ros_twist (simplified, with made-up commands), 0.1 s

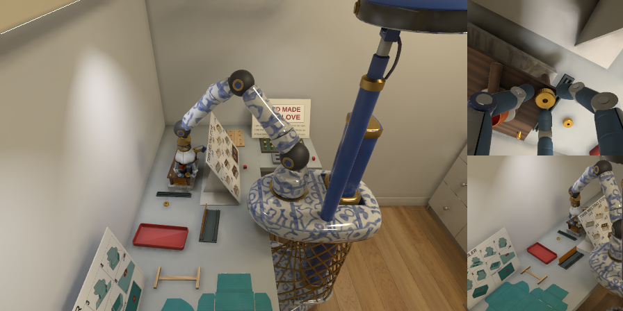R 507 -159 102, 0 0 -100, 7 100 0, 33, tips 0 -24 147, 21 12 147, -21 12 146. Base. Camera 308 827 993, -1 -78 -62, -100 1 1

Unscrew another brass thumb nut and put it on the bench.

twist: {linear: {x: 0.000, y: 0.000, z: 0.000}, angular: {x: 0.00, y: 0.00, z: -2.09}}
gripper: {position: 0.033}
thumb: {thumb_x: 0.000, thumb_y: 0.000, thumb_z: 0.000}
index: {index_x: 0.000, index_y: 0.000, index_z: 0.000}
middle: {middle_x: 0.000, middle_y: 0.000, middle_z: 0.000}
cmd_vel: {linear: {x: 0.000, y: 0.000}, angular: {z: 0.00}}
